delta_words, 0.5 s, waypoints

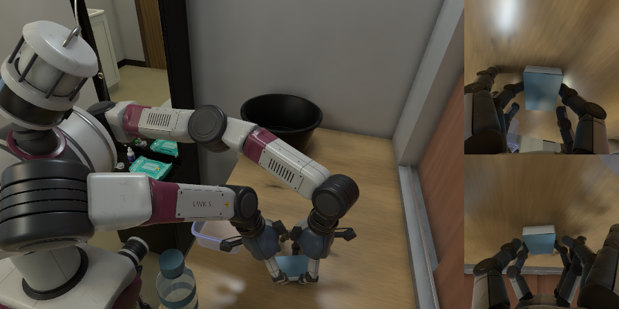R 112 632 425, 47 88 3, -7 0 100, 68, tips 0 -44 145, 23 103 129, 0 42 146, -23 98 133. L 160 646 425, -18 98 0, 7 1 -100, 49, tips 0 34 144, 23 -77 145, 0 -32 146, -23 -80 145. Camera 1462, 0 59 80, 100 0 0

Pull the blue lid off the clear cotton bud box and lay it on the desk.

R right 2 down 3 near 1 tipaway 0 close 10t500505500i500500500m500495500r500504496 L right 1 down 6 near 1 tipaway 0 close 15t500470490i500500500m500543482r500500500
